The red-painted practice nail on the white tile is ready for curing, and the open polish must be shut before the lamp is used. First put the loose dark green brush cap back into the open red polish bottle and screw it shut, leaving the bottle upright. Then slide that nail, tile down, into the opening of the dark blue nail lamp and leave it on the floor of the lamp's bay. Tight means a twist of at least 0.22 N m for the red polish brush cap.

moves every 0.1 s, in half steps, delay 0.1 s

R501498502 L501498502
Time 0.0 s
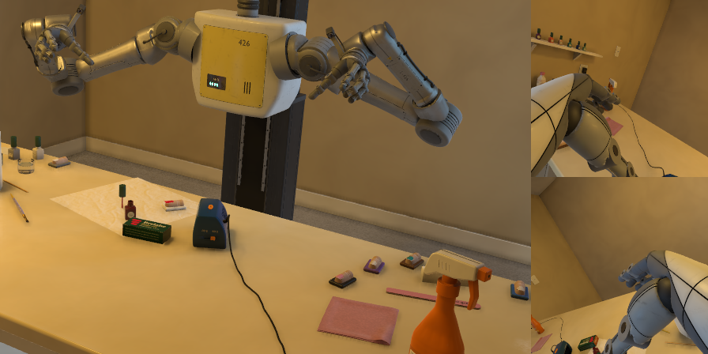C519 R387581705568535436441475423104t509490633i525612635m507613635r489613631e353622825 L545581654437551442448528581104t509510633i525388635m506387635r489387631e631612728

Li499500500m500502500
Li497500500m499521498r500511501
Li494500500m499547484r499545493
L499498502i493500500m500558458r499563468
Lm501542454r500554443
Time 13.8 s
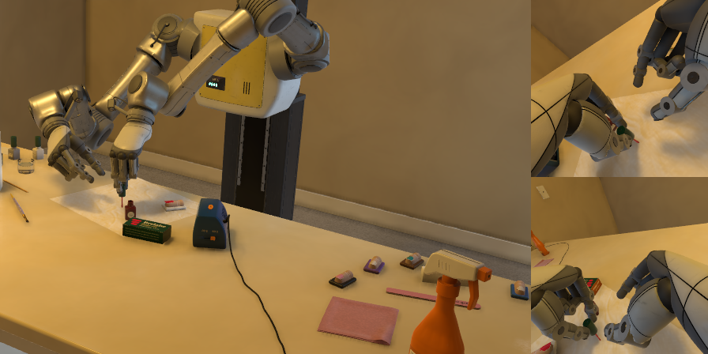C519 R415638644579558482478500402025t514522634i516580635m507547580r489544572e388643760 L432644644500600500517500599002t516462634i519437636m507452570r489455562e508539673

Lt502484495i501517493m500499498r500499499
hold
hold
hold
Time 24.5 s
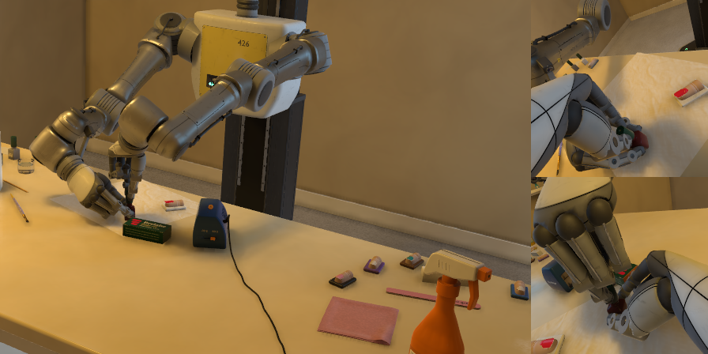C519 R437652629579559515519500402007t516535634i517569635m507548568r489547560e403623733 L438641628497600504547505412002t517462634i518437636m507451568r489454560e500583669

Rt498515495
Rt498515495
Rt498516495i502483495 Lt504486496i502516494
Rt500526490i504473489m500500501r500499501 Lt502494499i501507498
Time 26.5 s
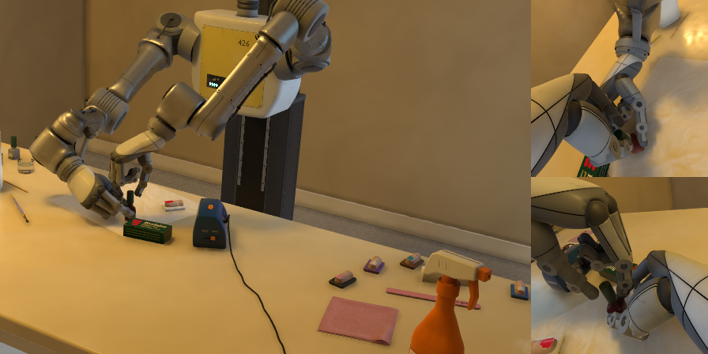C519 R438652629579559515519500402006t516536633i518568635m507548567r489546560e404623733 L438641629499600501590500543012t515469634i516429636m507453579r489456571e526540667

Rt502532485 L499498496498438499500e443464531
Rt502532485 L502498494498416499500e441472531
Rt502532485 L511504497499396496500e439490524
Rt502532486 L507502498499388498500e447518510
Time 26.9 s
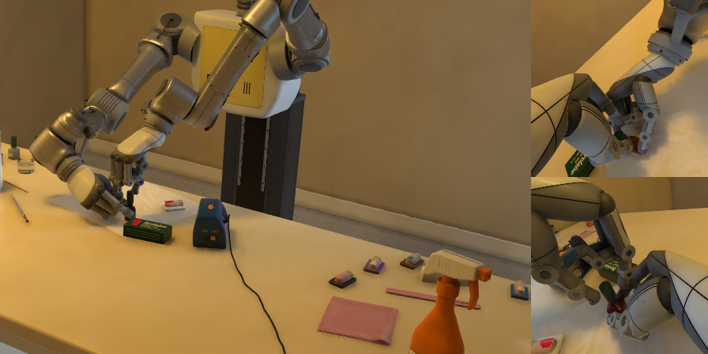C519 R438652629579559515519500402006t516536633i518568635m507548567r489546560e404623733 L438641628498600501558501581012t515469634i516429636m507453580r489456571e516531673

Rt502532486 L506504500499398496500e460542495
Rt502532486 L506504502499420496500e470552487
R501504504t502532486 L506504502501446496500e479544488
Rt502532486 L504502499501472498500
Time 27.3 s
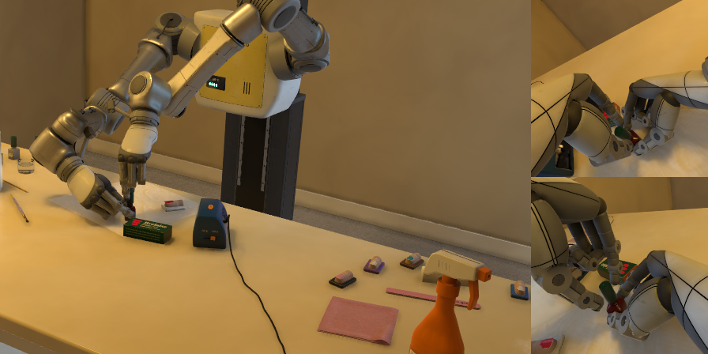C519 R438652629579559515519500402006t516536633i518568635m507548567r489546560e404623733 L438641629499600500498500600012t515469634i516429636m507453580r489456571e510536673

Rt502532486
Rt502532486 L502500501
Rt503532486
Rt503532486 L500500500499500498500t500498501i500505500
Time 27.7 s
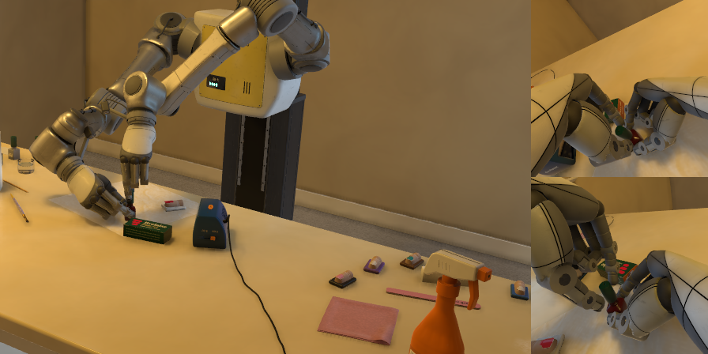C519 R438652629579559515519500402006t516536633i518568635m507548567r489546560e404623733 L439641629499600500491499600012t515469634i516429636m507453580r489456571e508539672

Rt503532486 L501502498t500497501i500506500e500518494
Rt503532486 Lt501496500i501507499e503520490
Rt503532486 L502500499498500499500t501494500i501507500
Rt503532486 Lt501495500i500501500
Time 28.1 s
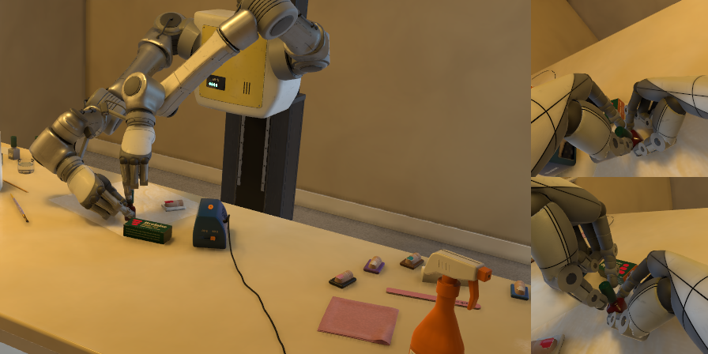C519 R438652629579559515519500402006t516536633i518568635m507548567r489546560e404623733 L439642628500600500491500600006t516466634i517435636m507453580r489456571e509540672

Rt503532485 Lt501496500
Rt503532486 L499500504500510500500t501492497i502510496m500500499r500500499e511514491
Rt503532486 L499500502500530500500t501484494i503521492m500500497r500500497e532516482
Rt503532486 L502500501502556501500t502477490i505528488
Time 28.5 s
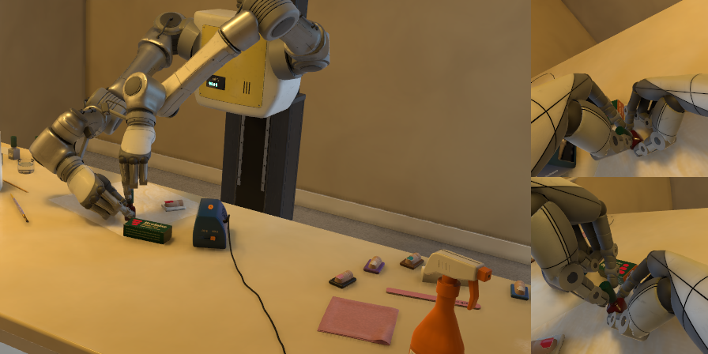C519 R438652629579559515519500402006t516536633i518568635m507548567r489546560e404623733 L438642628501600499496501600002t516463634i517436636m507453580r489456571e510541671

Rt503532486 L502500501502584501500t502477491m500500496r500500497
Rt503532486 L501498502500602500500t502477491m500500497r500500497e572504481
Rt503532486 L501498502500610500500t502476491m500500497r500500497e555494491
Rt503532486 L501500504502610501500t502476491m500500497r500499497
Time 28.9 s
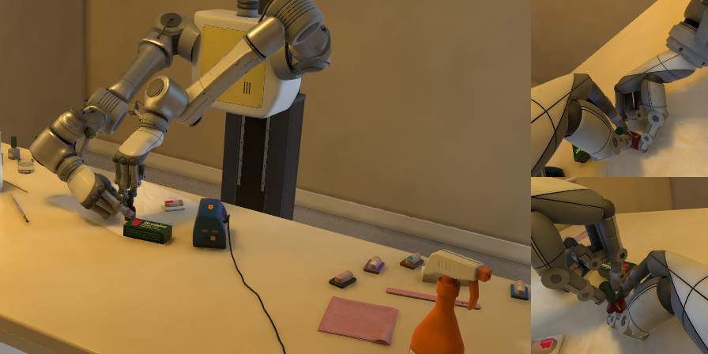C519 R438652629579559515519500402006t516536633i518568635m507548567r489546560e404623733 L439642628501600499554500584001t516463634i517438635m507453575r489456566e523542667

Rt503532486 L501502502504610501500t502476490m500500497r500499497
Rt503532486 L500498500501602502500t502476490m500500497r500499497e443472523
Rt503532486 L498496501501588502500t502476491m500500497r500499497e452504509
R501504504t503532486 L501498502502574501500t502476491m500500497e473534492
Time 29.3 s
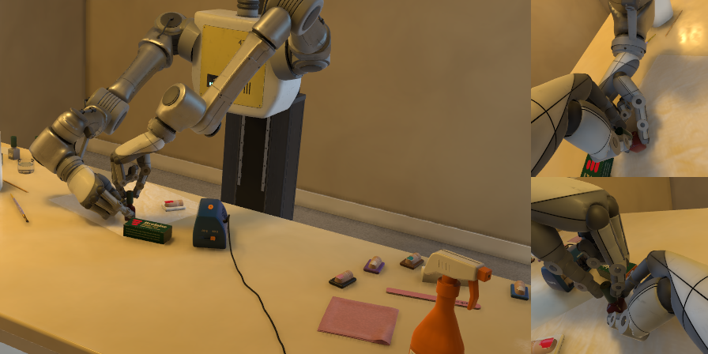C519 R437652629579559515519500402006t516536633i518568635m507548567r489546560e403623733 L438642628500600498597500525002t516463634i518438635m507452572r489455563e522537669

Rt504532486 L506500502502574499500t502476491m500500497r500499498e480556482
Rt504532486 L501498502502588501500t502476491i504524490m500499497r500499499e482584476
Rt504532486 L499498502502602499500t502475490r500499499e474618474
Rt504532486 L499500502501606498500t502475490i504524489e454642480
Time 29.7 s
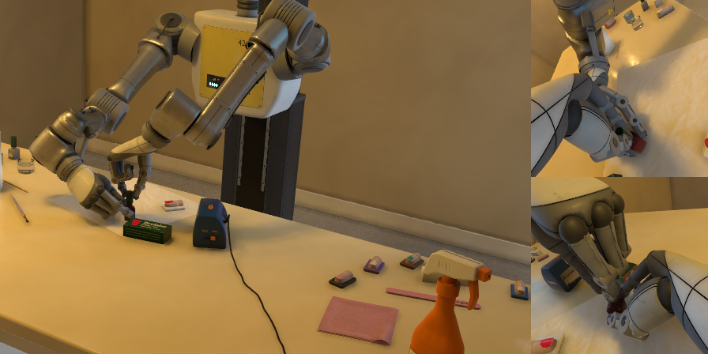C519 R437652629579559515519500402006t516536633i518568635m507548567r489546560e403623733 L438642628500600499594500467002t516463634i518439635m507452568r489454560e519545666

Rt504532486 L502500499501600498500t502476491e428652498
Rt504532486 L504500501502582499500t503476491
Rt504532486 L503502503503558497500t503475490
Rt504532486 L500500506501532498500t503476491
